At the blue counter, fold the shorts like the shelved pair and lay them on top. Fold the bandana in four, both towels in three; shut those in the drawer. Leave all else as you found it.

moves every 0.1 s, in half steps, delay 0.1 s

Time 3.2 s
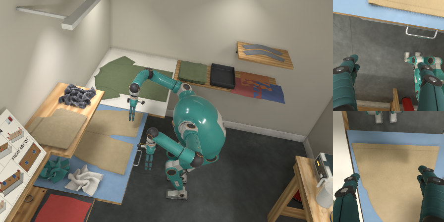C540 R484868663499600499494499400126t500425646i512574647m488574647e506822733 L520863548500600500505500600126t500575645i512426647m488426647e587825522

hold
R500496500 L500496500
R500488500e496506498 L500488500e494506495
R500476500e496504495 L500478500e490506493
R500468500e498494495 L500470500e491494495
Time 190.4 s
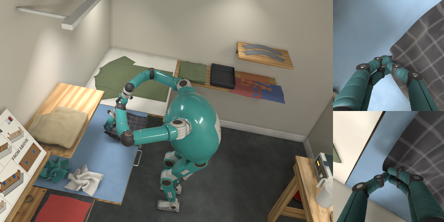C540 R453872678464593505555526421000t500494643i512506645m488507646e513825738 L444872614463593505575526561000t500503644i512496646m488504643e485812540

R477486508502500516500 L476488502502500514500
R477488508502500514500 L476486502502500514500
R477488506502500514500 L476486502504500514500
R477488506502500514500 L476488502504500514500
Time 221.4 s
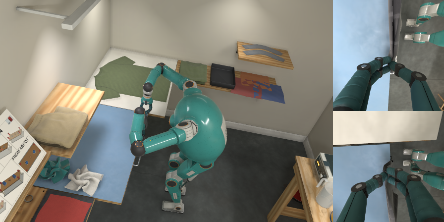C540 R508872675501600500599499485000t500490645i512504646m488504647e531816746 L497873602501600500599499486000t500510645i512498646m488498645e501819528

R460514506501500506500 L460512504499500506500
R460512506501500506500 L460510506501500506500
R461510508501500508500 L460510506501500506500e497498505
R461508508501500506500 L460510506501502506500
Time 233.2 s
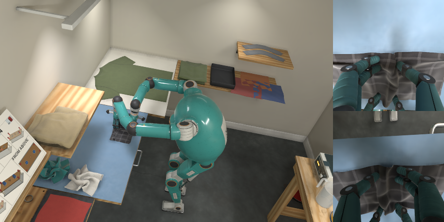C540 R486886640496600500485499401035t500472646i512525646m488521646e511829711 L457887644502600500515500599034t500525645i512473646m488476646e491829579

Rt500505500i500496500m500495500 Lt500495500i500504500m500505500
Rt500505500i500496500m500495500 Lt500495500i500504500m500505500
Rt500505500i500496500m500495500 Lt500495500i500504500m500505500
Rt500505500i500496500m500495500 Lt500495500m500505500
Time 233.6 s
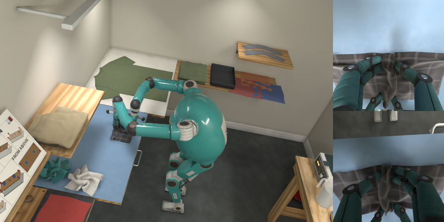C540 R486886640496600500485499401025t500476645i512521646m488515647e511829711 L457887644502600500515500599024t500521645i512477646m488481646e491829579

Rt500505500i500496500m500495500 Lt500495500i500504500m500505500
Rt500505500i500496500m500495500 L499510496t500495500m500505500
Rt500505500i500496501m500495500 Lt500495500i500504501m500505500
Rt500505500i500496501m500495500 Lt500501500i500504501m500505500
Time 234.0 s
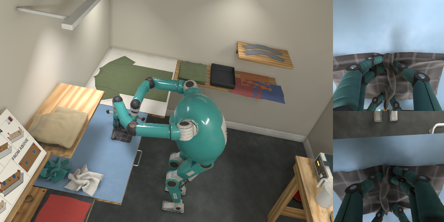C540 R486886640496600500485499401016t500481645i512517646m488510647e511829711 L457887644502600500515500599016t500516646i512481646m488486647e491829579

Rt500505500i500496500m500495500 Lt500501500i500504500m500505500
Rt500505500i500495500m500495500 L500508498i500505500m500505500
R500508502t500505500i500495500m500495500 Li500505500m500506500
Rt500505500i500495500 Li500505500m500506500
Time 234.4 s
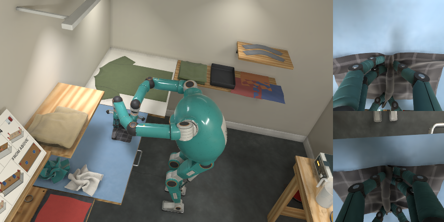C540 R486886640496600499486499401005t500486646i512513647m488504647e511829711 L457887644502600499515500599012t500516646i512485647m488491647e491829579

Rt500500499i500495500 Li500505500m500506500
Rt500499500i500495500 Li500505500m500506500
Ri500494500 Li500506500m500506500
R500508502i500494500 Li500506500
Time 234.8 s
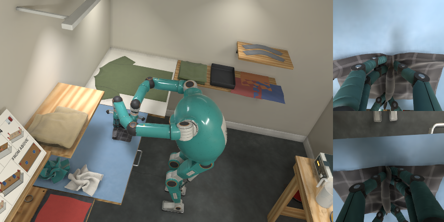C540 R486886640496600499486499401003t500486646i512509647m488502647e511829711 L457887643502600499515501599007t500517646i512489647m488496647e491829579

Ri500494499 Li500506500m500502499
Rt500504499i500497499m500496499 Li500506500
Rt500510496i500494497m500492496 Li500506499
Rt500515494i500490495m500488494 Lt500496499i500502499m500504499
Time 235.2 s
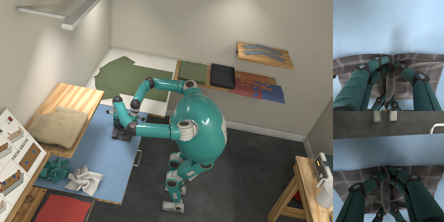C540 R486886640496600499486499401001t500486646i512505647m488501647e511829711 L457887643502600499515501599003t500517646i512496647m488498647e491829579

Rt500516493i500489494m500487493 Lt500491497i500505497m500508497
Lt500486494i500509495m500512494
Lt500485494i500510495m500513494
Ri500491496
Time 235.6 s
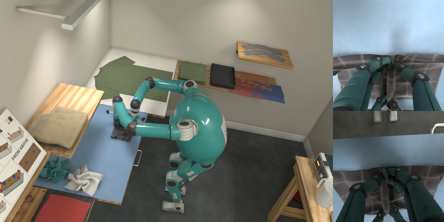C540 R486886640496600500486499401000t500487645i512503645m488501647e511829711 L457887644502600499515500599000t500514645i512498645m488500646e491829579

R500508500 Lt500486494
hold
L498508500
L498510500
hold
R500510502 L500508498
hold
R500508500
hold
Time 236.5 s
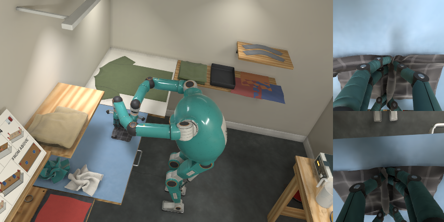C540 R486886640496600500486499401000t500487645i512503645m488501647e511829711 L457887644502600500515500599000t500514645i512498645m488500646e491829579

hold
hold
hold
L498510500
hold
L500508498
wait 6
L498510500
hold
hold
